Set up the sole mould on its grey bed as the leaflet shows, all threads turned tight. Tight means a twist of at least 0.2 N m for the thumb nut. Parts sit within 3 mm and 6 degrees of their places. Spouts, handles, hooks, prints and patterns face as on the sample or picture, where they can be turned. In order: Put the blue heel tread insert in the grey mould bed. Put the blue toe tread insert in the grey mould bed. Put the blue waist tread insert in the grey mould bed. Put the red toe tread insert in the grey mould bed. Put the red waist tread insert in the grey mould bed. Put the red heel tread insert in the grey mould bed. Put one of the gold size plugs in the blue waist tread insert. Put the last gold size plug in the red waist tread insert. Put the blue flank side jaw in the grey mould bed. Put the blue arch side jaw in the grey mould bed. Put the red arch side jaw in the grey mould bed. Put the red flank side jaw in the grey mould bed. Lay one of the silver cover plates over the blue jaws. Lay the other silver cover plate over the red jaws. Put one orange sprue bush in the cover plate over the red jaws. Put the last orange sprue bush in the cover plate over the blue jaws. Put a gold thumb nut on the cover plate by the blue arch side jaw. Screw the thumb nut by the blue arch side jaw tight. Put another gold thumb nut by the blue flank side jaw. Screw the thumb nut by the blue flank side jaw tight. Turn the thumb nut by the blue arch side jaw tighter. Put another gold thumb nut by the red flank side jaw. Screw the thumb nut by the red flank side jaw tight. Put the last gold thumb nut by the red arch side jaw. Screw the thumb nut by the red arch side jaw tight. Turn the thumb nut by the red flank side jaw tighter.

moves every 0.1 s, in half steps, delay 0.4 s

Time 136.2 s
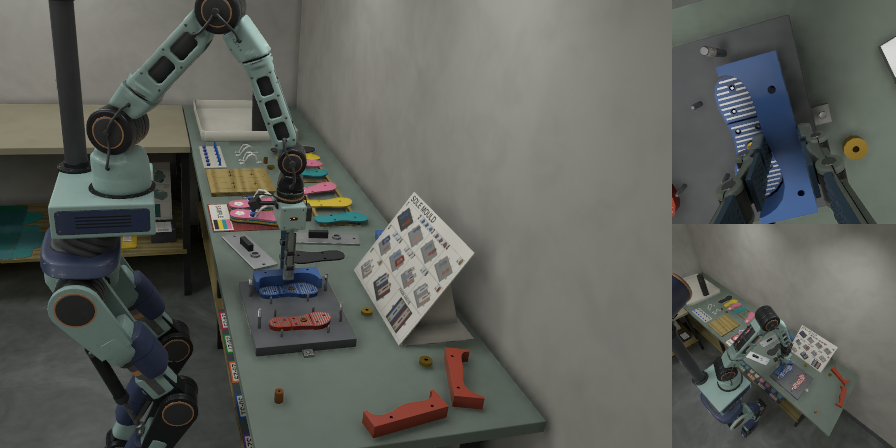C524 R483685596500600500473500596029e444537593

R498496501
hold
hold
hold
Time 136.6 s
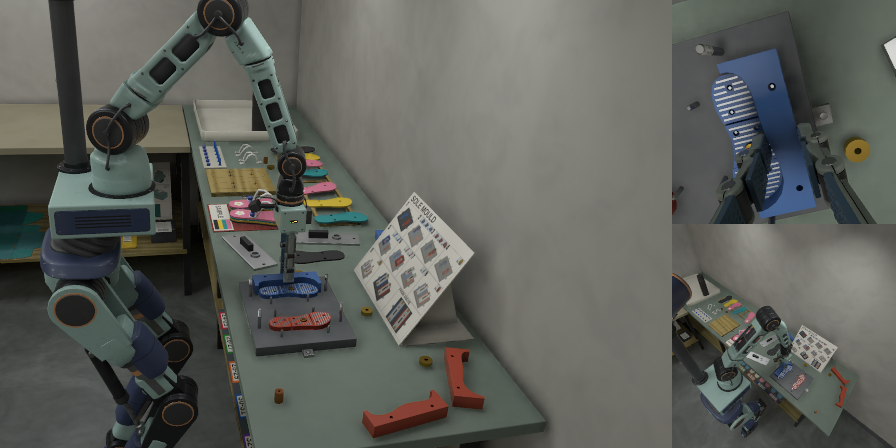C524 R484687596501600500473500596029e445538594

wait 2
R497496499
R496496499
hold
R496500499
R496504499
R496508499
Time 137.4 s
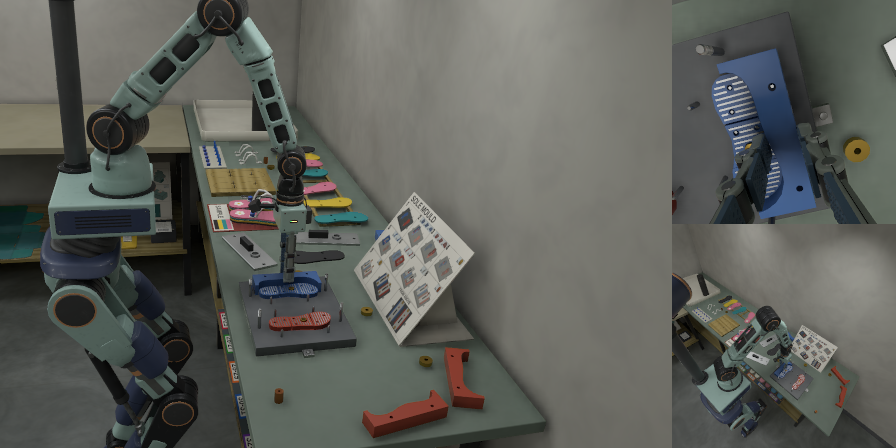C524 R484687596501600500473500596028e445538594

R496510499
R497498499500500500500
hold
hold
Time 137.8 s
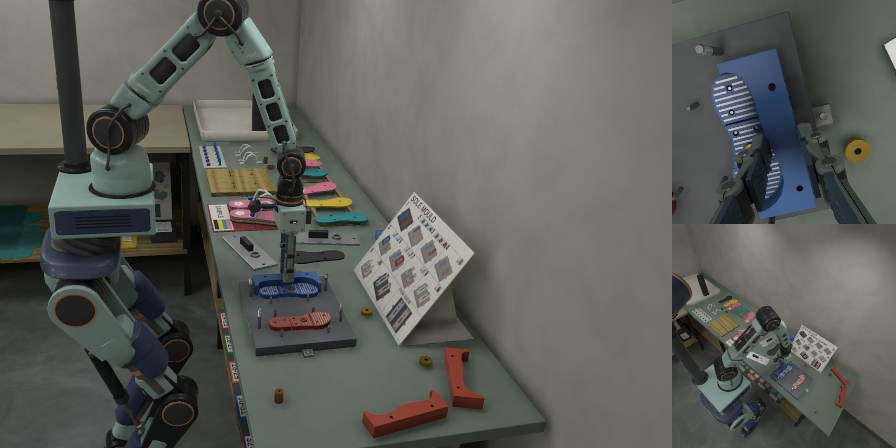C524 R484687596501600500473500596028e445538594

hold
hold
hold
R496500499
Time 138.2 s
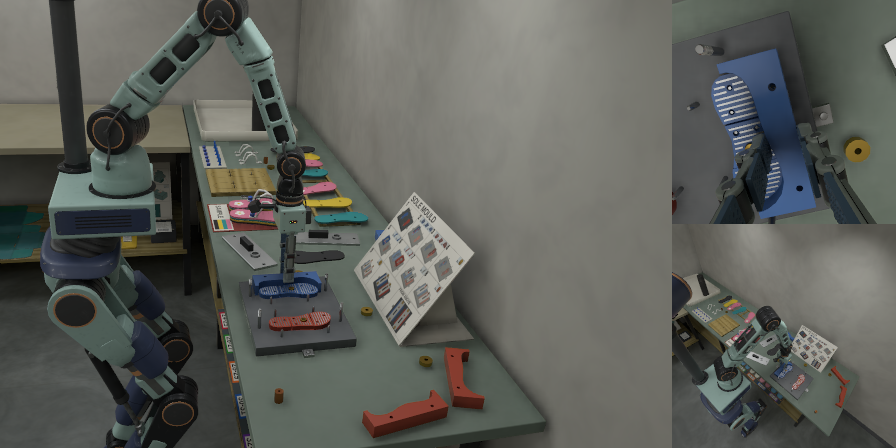C524 R484687596501600501473500596028e445538594

R496504501
hold
R494504500
R494504500501500502500
R493504498
hold
R494504496
R497504497
R497504499
R498504501
R496504501
hold
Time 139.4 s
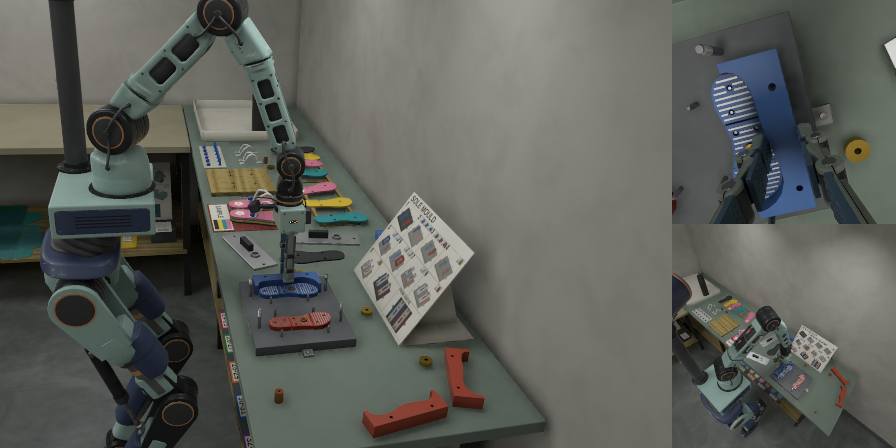C524 R484687596501600501473500596028e445538593

R496504499
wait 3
R496506499
R496508499
R496512499
R496514499
R498498501
R497498499
hold
hold
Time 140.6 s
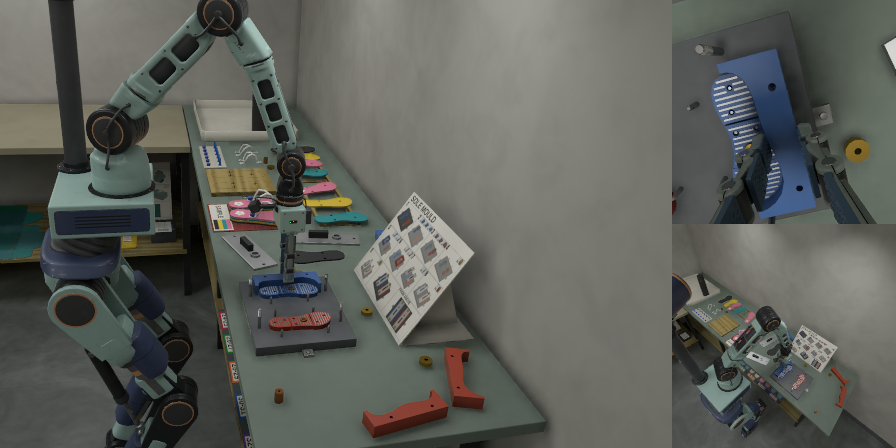C524 R484687596501600501473500596028e445538593

hold
hold
R496488499
R496478499
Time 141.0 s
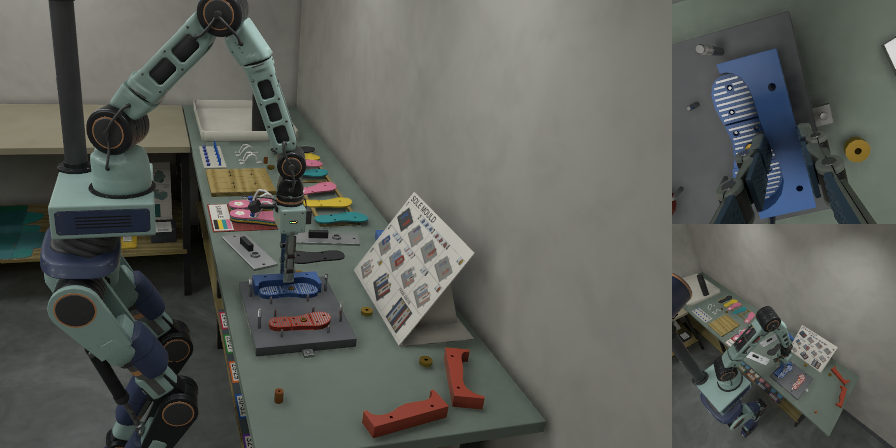C524 R484687596501600501473499596028e445538593

R496474499
R496476499
R496484499
hold
hold
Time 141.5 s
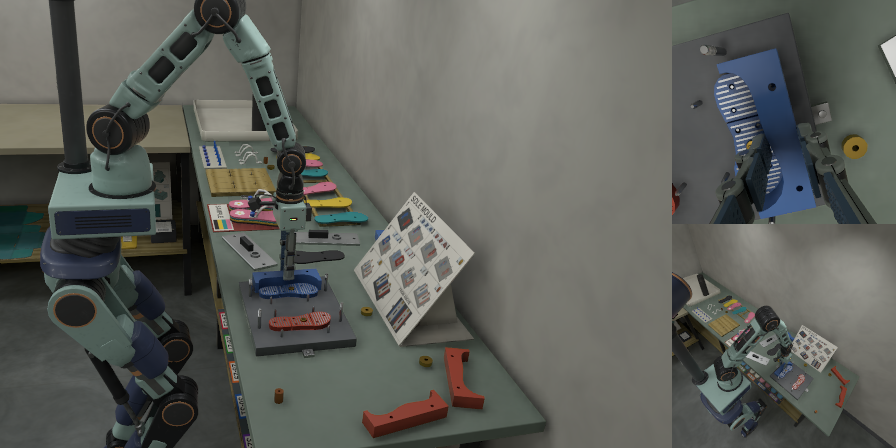C524 R484684596501600501473499596028e443537593

hold
R500496500
hold
R503496501499498498500
R505496502501498497500
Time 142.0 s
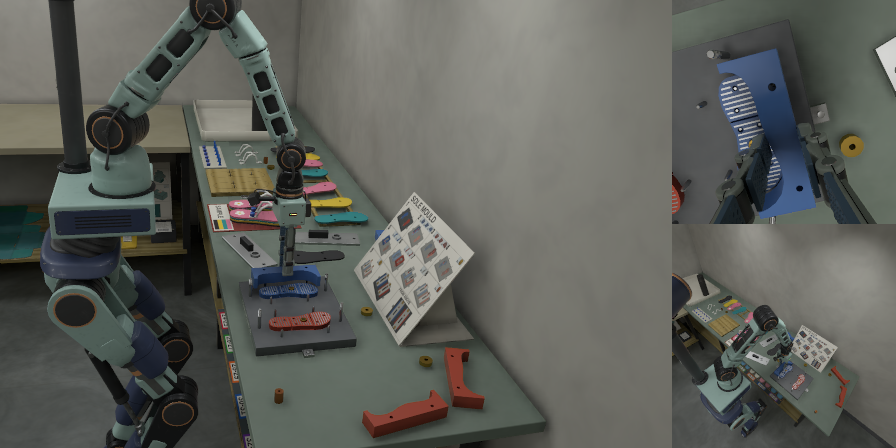C524 R483682596500600501473499596028e441535593

R503500503
R500504500
R500508500
R500508500
R499506503
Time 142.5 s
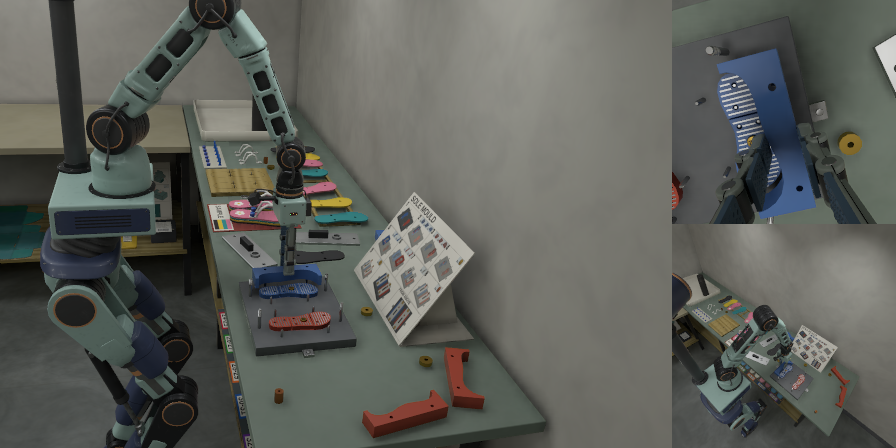C524 R484682597501600501472499596028e441535593

R498506501
R498506501
R501508502
R501506502
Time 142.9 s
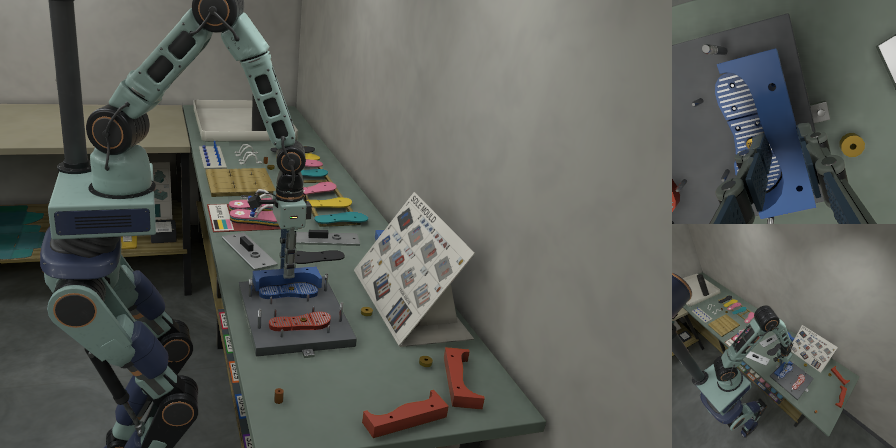C524 R484684596501600501472499596028e443536593

R498506501
R498506501
R499506503
R501506502
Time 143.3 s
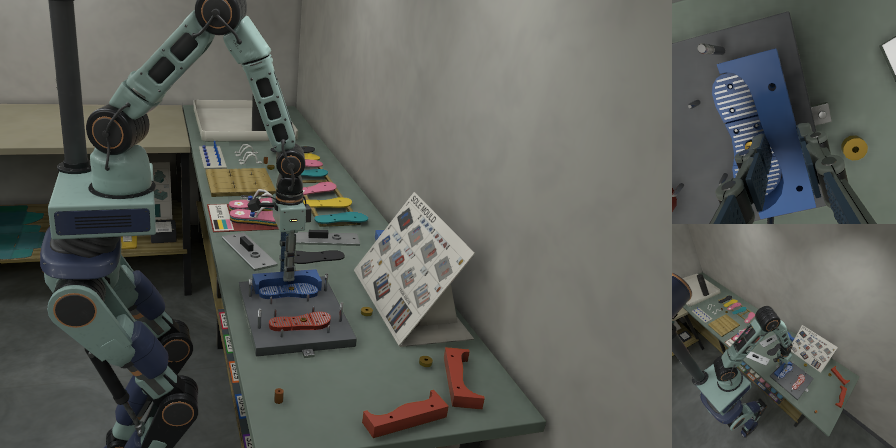C524 R484686596501600501472499596028e444537593

R500498500
hold
hold
hold
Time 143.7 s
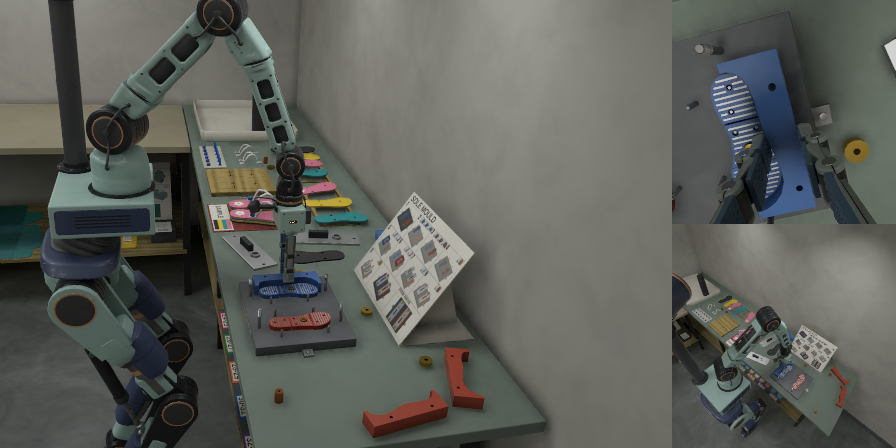C524 R484687596501600501472499596028e445538593

hold
hold
R501500502500498500510
R501500502500498500509
hold
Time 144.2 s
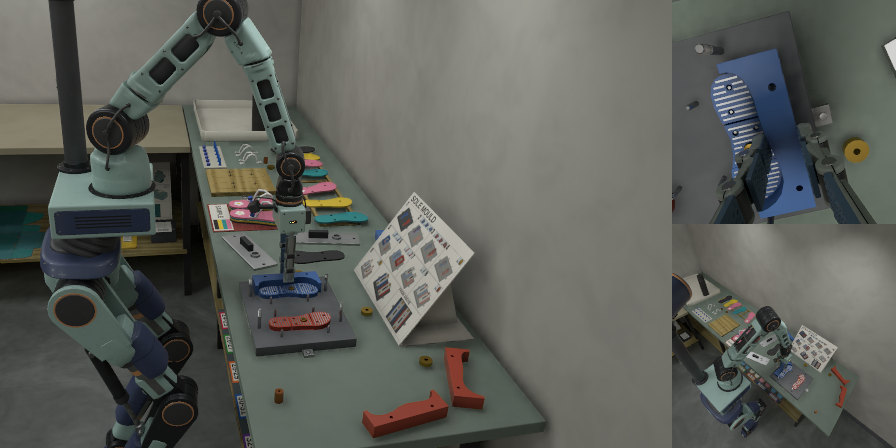C524 R484687596501600501472499596028e445538593

hold
R500488500
R500468500
R501452502500502500512
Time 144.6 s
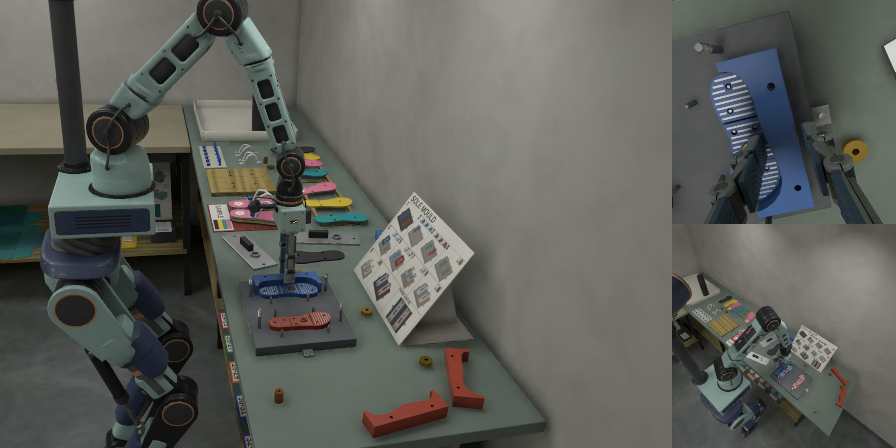C524 R484687597501600501471499596038e445538593

R504450505500506500500
R514462516500512500500
R527480529503520501500
R540494541503528501500
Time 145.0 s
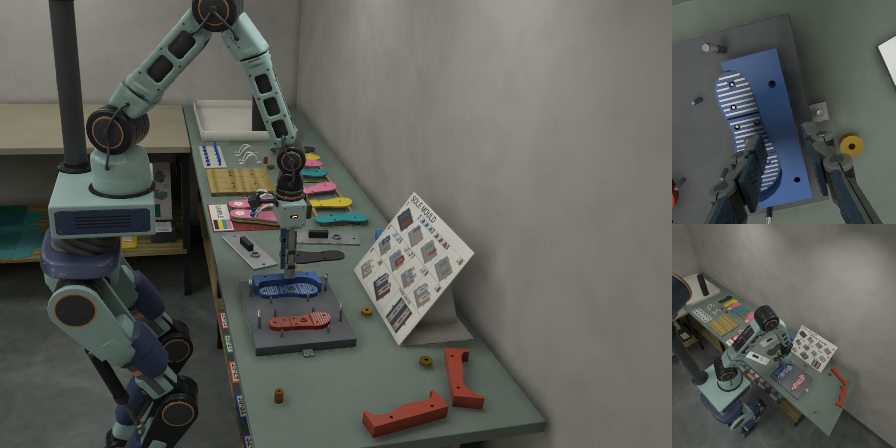C524 R484682597502600501471499596038e442536593

R550500550501536502500
R557500560500542500500
R561500565502546499500
R564500567504548499500
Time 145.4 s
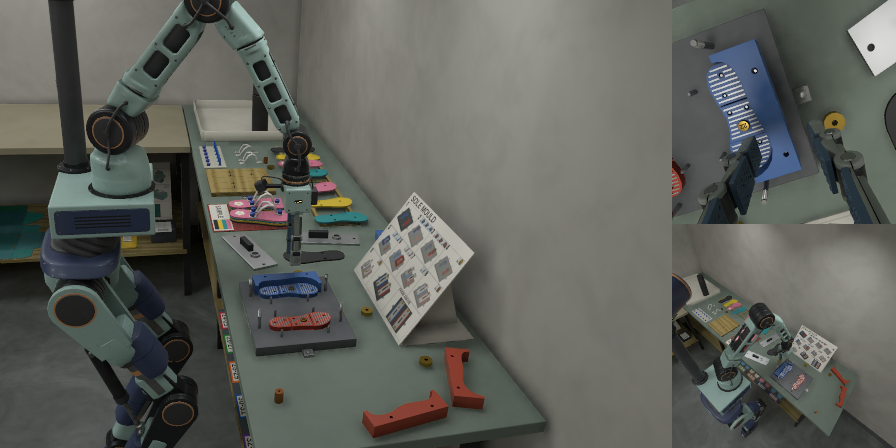C524 R488675601501600502483498598050e438532595

R564500569502548499500
R564500569501548497500
R564500569501548497500
R564500567503550497500
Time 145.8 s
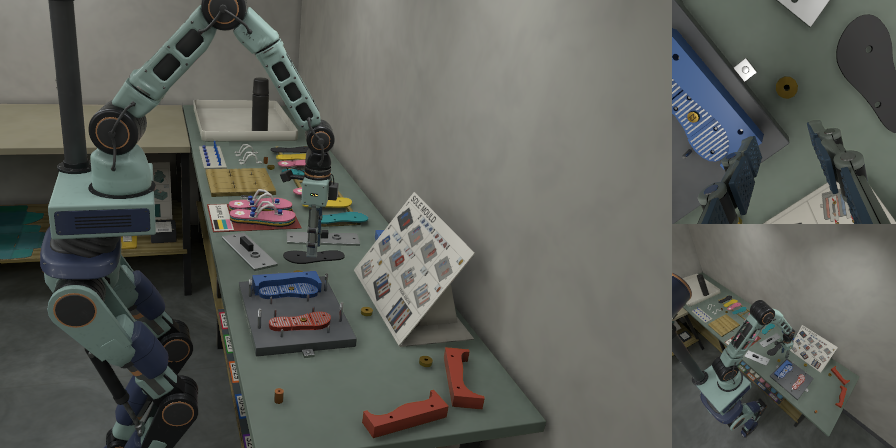C524 R501675615501600502515497599050e444537605

R564500569503550497500
R564500569503548497500
R565498570501548497500
R564500569501548497500
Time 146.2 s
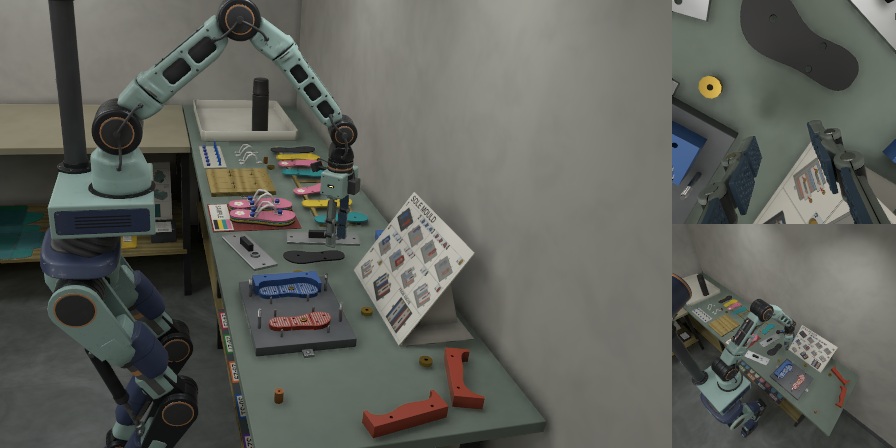C524 R515675629502600503550497586050e450544616

R564500569502548495500
R563500565502548495500
R561500564503546497500
R554500557501540497500
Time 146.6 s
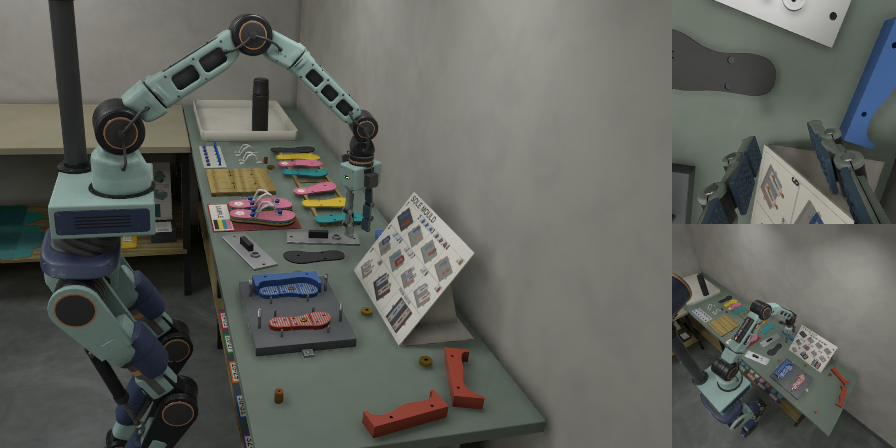C524 R529675645504600503578495562050e455554627

R547500549501534496500
R535504539501526496500
R524510526503518497500
R516512516501510497500
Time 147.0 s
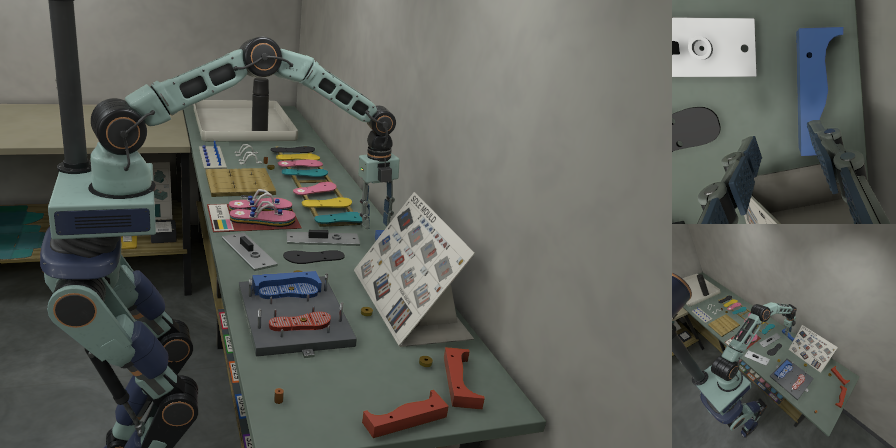C524 R542675658506600502595494531050e459568637

hold
hold
R499498498502500499500
R500500500
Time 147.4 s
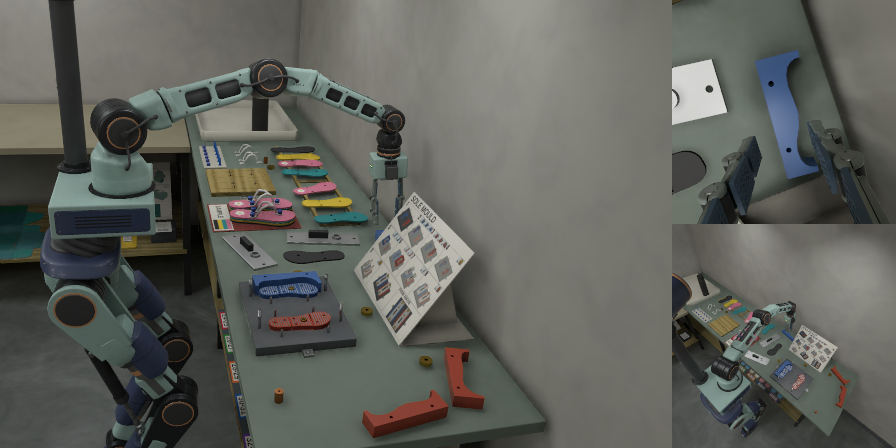C524 R549677666507600501599493514050e463581641

hold
R502510499
R503526501
R503540503
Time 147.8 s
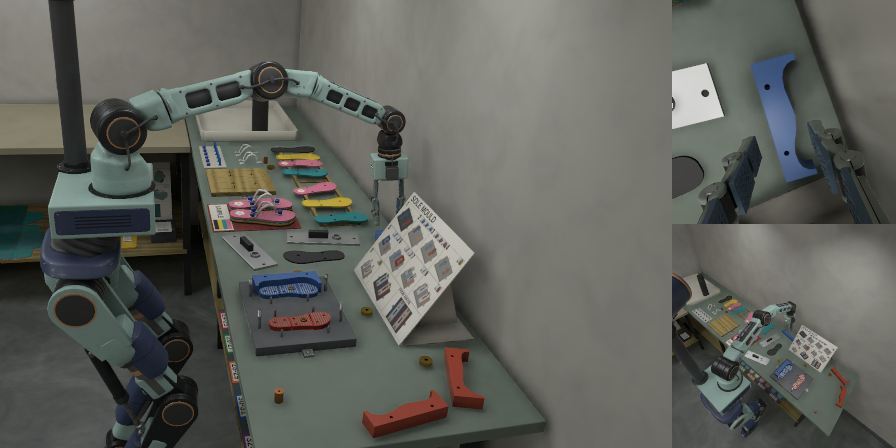C524 R549677666508600501599492513050e463583641

R501550504
R501552502
R501548502
R503536501
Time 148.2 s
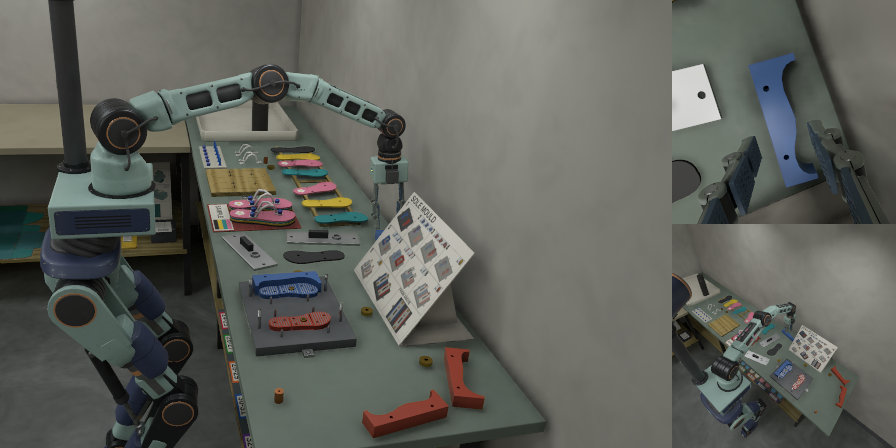C524 R550681666508600501599492513050e464584641

R500526500
R500516500
hold
hold
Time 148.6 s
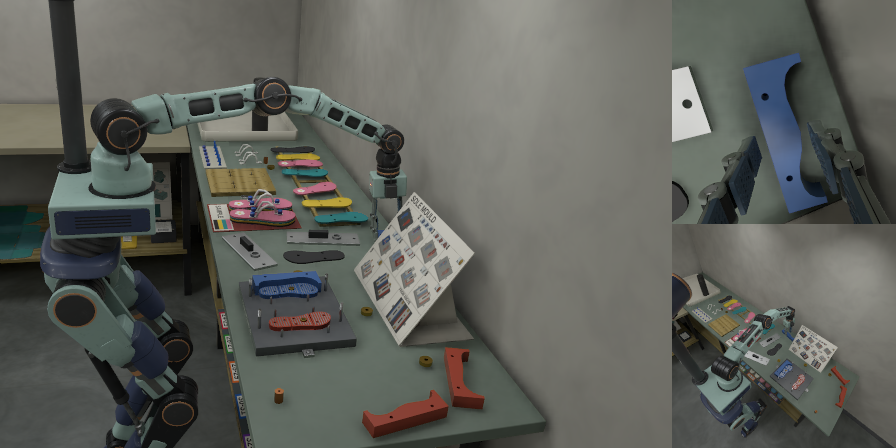C524 R550691667508600501599492513050e465592641

R498500501500500500474
hold
hold
hold
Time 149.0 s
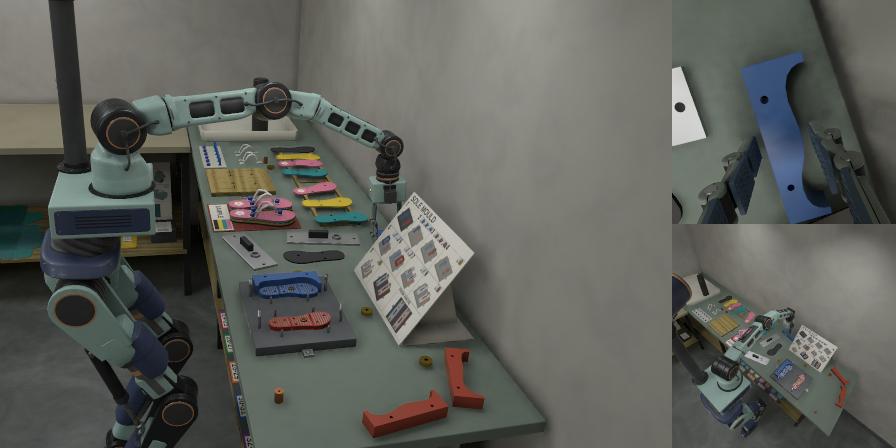C524 R550694667508600501599492513050e466595641

hold
hold
hold
hold
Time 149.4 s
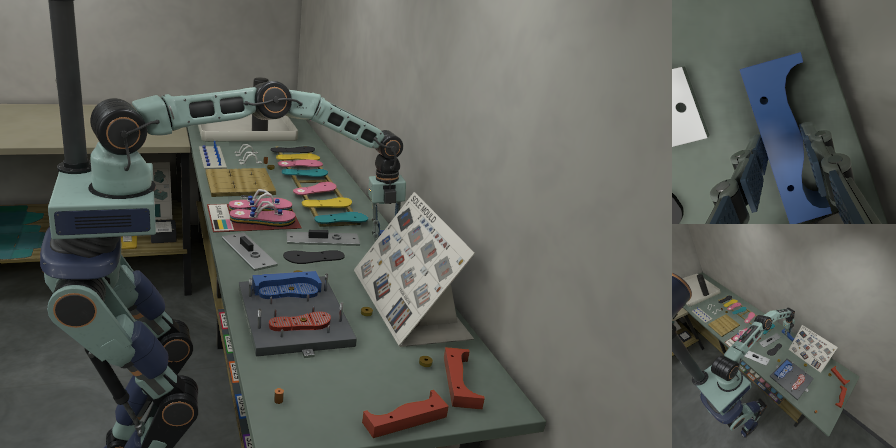C524 R550694667508600501599492513035e466594641

R502478499
R502452499
R503426501
R498418501
R492426501
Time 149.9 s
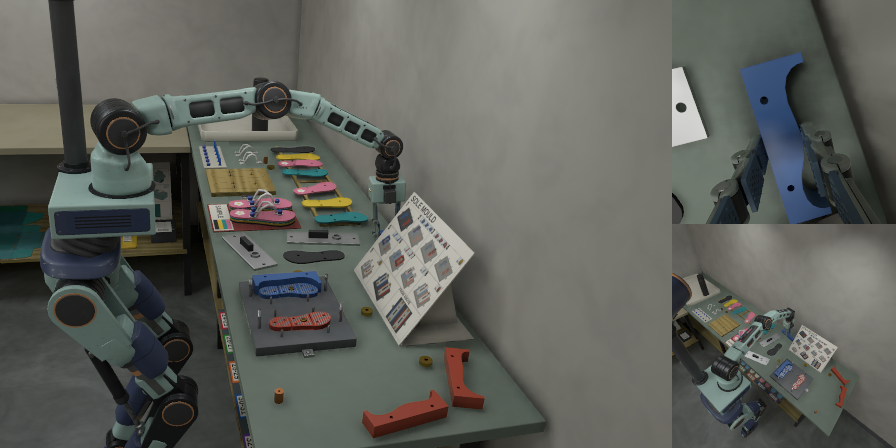C524 R550694667508600501599492513035e466594641

R482440502
R461464503
R439482500
R419492486500496500500
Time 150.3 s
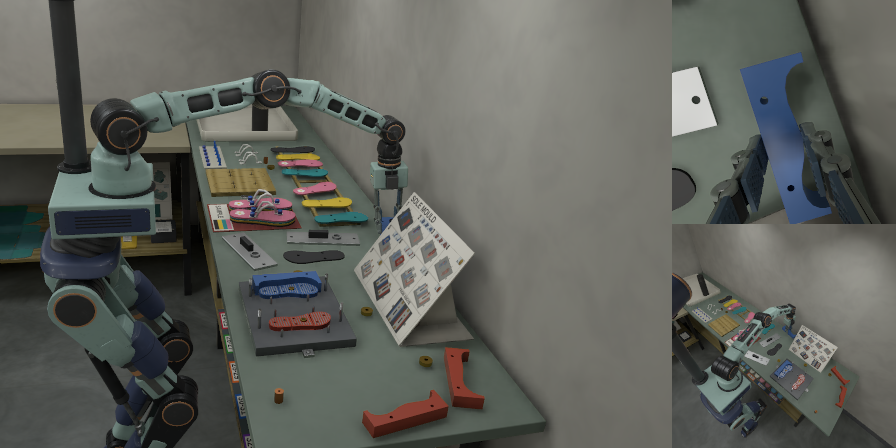C524 R550681667508600501599492513035e464586641

R410492468498494501500
R409494447499490503500
R417496434499484503500
R425498420499478503500
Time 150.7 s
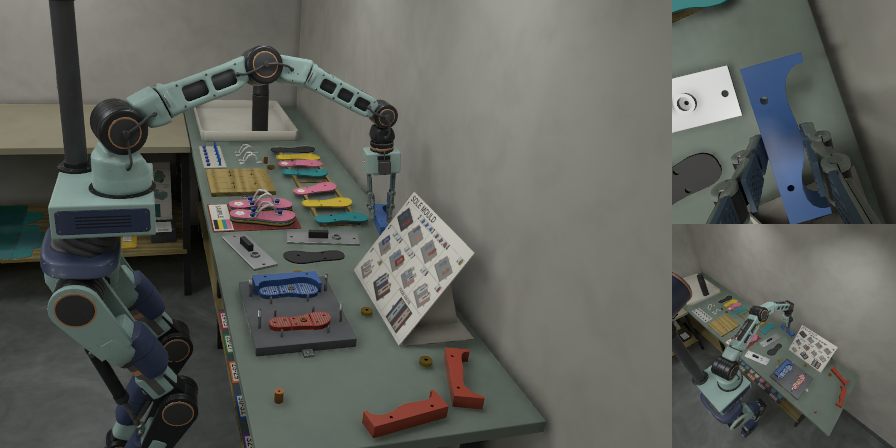C524 R542673667508600501599492513035e458572643

R431496412499474503500
R441496411499470504500
R447496409499466503500
R455496414499464503500
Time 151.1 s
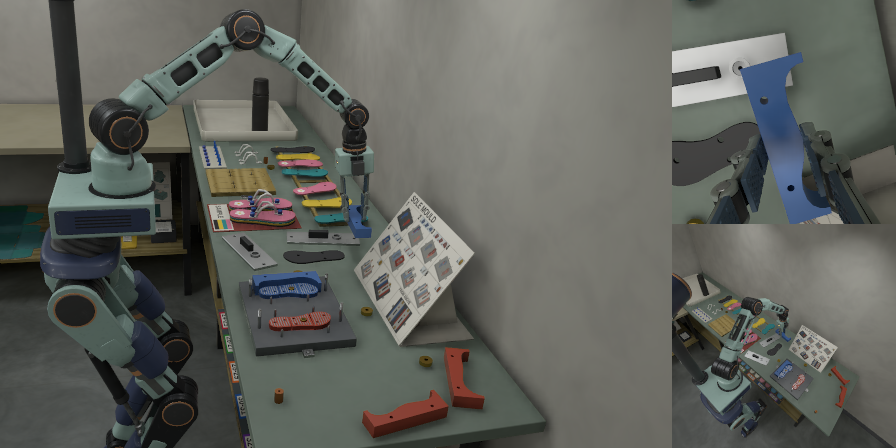C524 R523673658509600502597491521035e447552640

R461496420499464503500
R467496425499462503500
R468496428500462500500
R472496433500464500500
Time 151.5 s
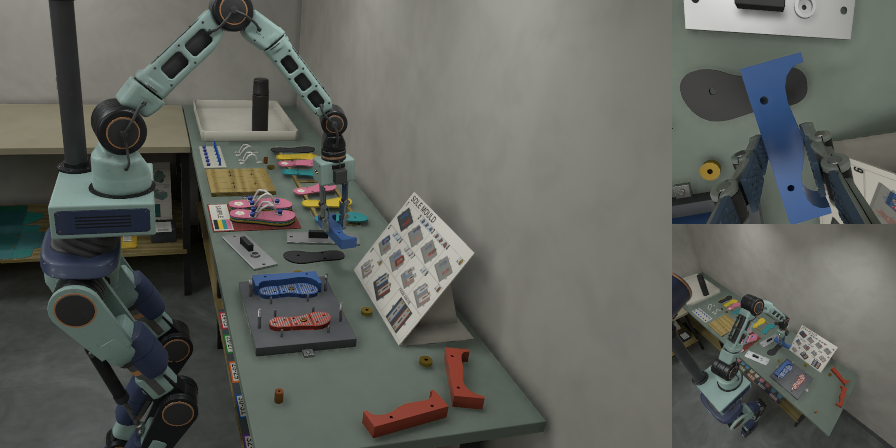C524 R510672638508600504590491543035e443541627

R476496437498464501500
R478498438498464501500
R479498442500464500500
R480496443501462502500
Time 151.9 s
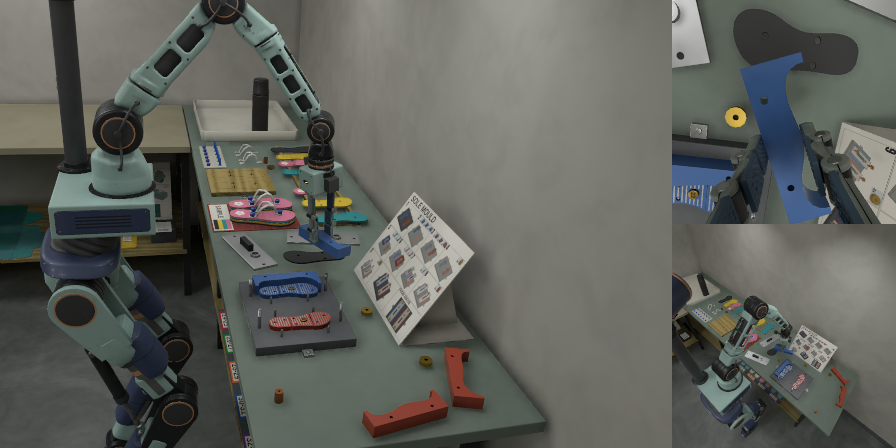C524 R502672622507600506574491567035e441535614

R481496445499464503500
R481498447498464501500
R480498450500462500500
R480498450500462500500
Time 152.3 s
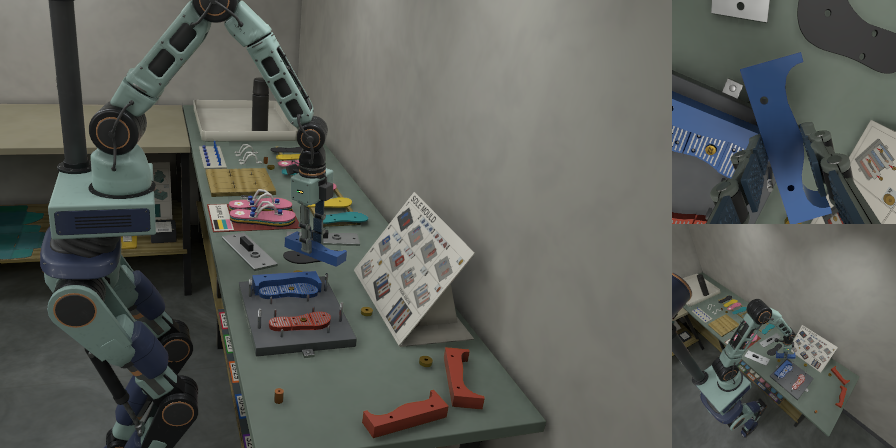C524 R497672608505600507553491584035e440533603

R483498451500464500500
R484496455500464500500
R484496455500464500500
R485498457500464500500
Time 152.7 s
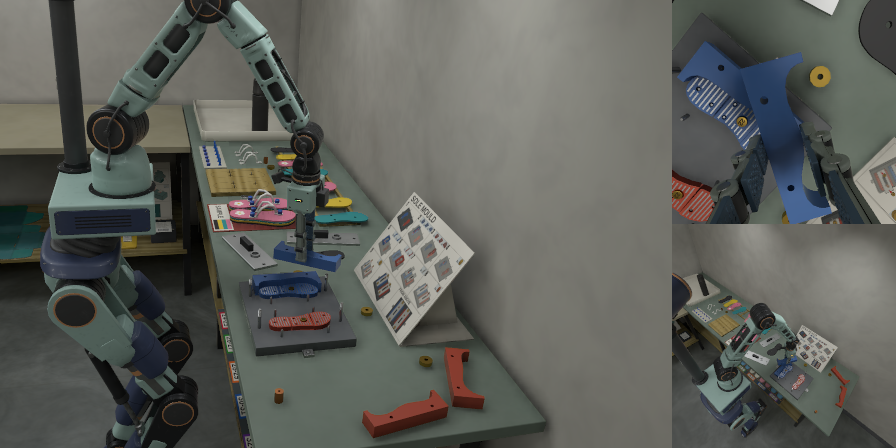C524 R493672597503600508527492596035e438532594

R487498462500466500500
R489500468500472500500
R491504474500478500500
R494520483500486500500
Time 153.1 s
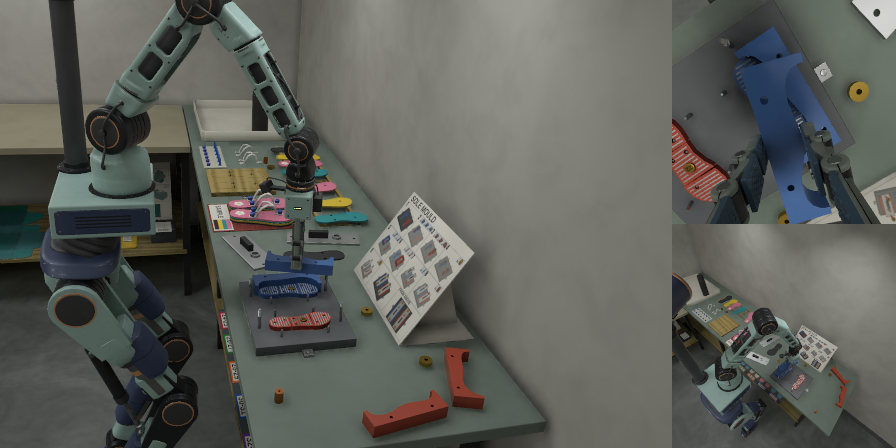C524 R489672587501600509499491600035e436532586

R497534491500492500500
R499534496
R499524498
R500510500
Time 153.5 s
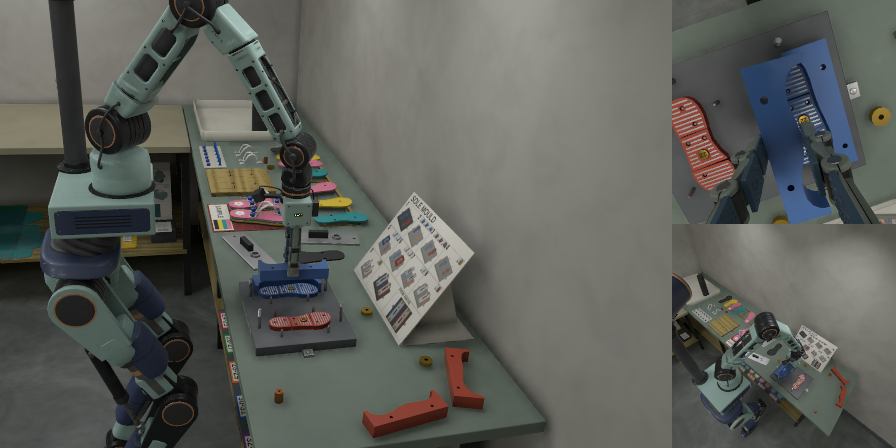C524 R487673579499600509478491597035e435533580

hold
hold
hold
R500498500
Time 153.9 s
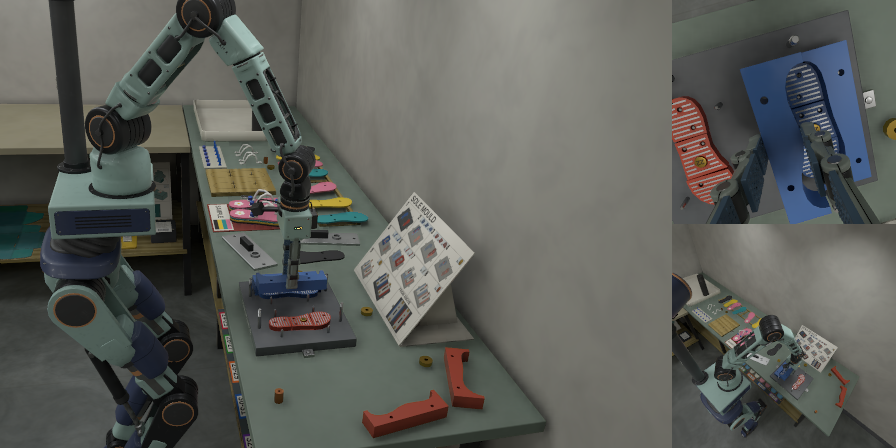C524 R487680578499600509474491596035e440537578

R500500500
R500502500
R500504500
R500506500
R500508500
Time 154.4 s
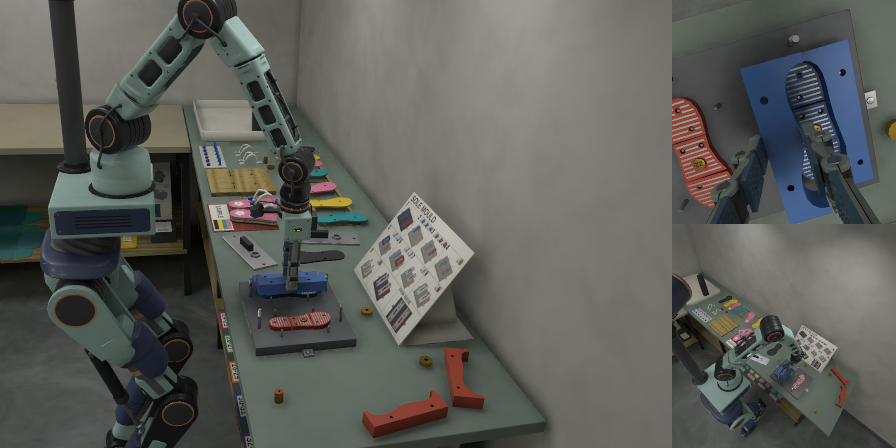C524 R487680578499600509474491596035e440537578

R500508500
R500506500
R500506500
R500508500
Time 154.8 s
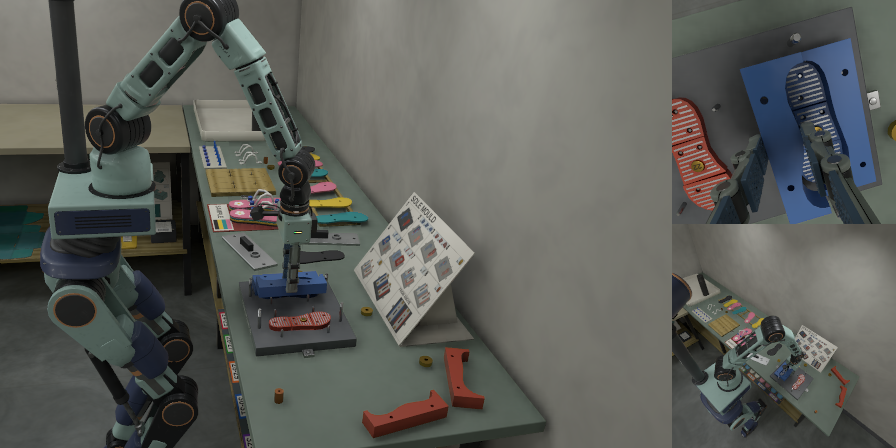C524 R487682578499600509474491596035e441538577

R500508500
R498506501
R498506501
R498508501
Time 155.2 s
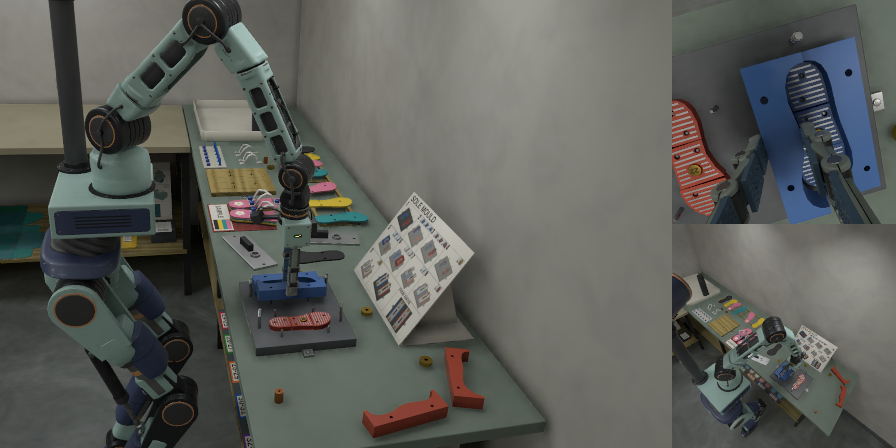C524 R487684578499600509474491596035e442539577

R500508500
R499508498
R499506498
R500506500
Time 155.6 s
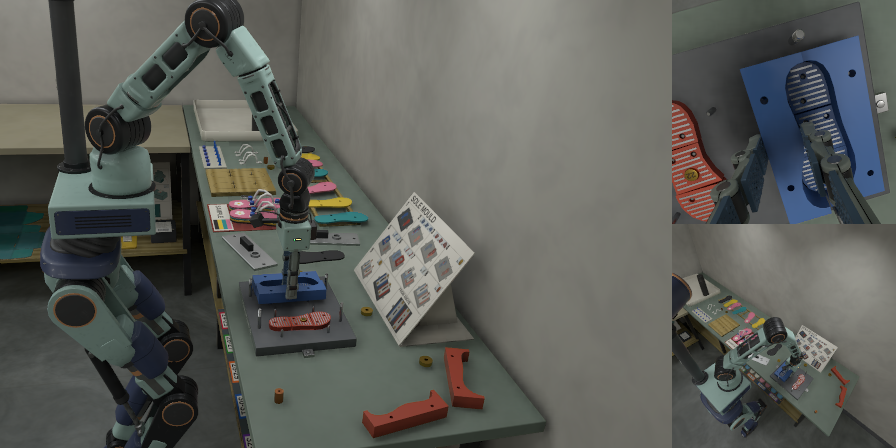C524 R487686578499600509474491596035e444541577

R498506501
R500498500
hold
hold
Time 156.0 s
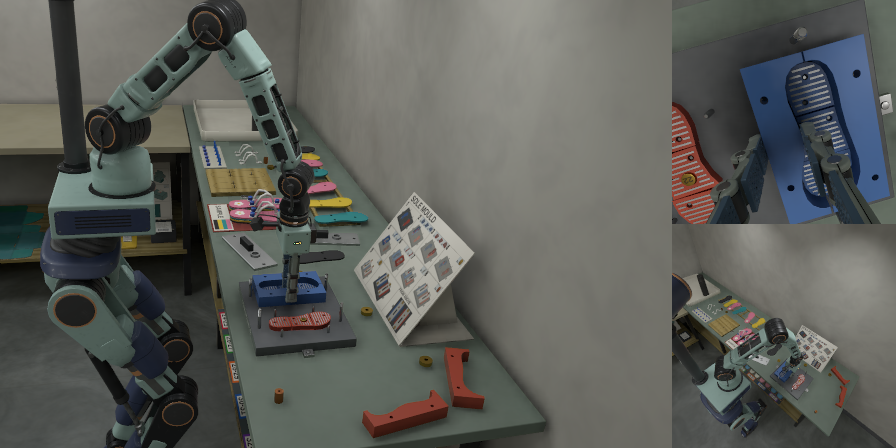C524 R487688578499600509474491596035e445542576

hold
hold
hold
R500500500500500500510
R498500501502500499509
